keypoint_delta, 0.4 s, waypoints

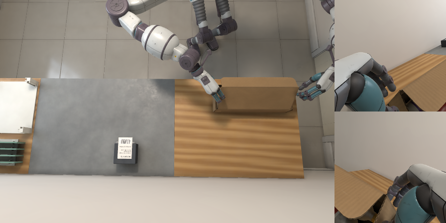R 245 1104 311, 47 86 -20, 32 -38 -87, 41, tips 21 28 153, 34 90 155, 9 89 154. L 677 1077 314, -47 87 -18, 35 37 86, 30, tips 21 -34 153, 34 -85 154, 9 -84 154. Base. Camera 1234, -2 98 19, 100 2 0

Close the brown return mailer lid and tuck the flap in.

R500501500501499497499502505t500499500i500495499m500500500 L457448515527512514529514489t500507501i500497501m500495501 B500500500
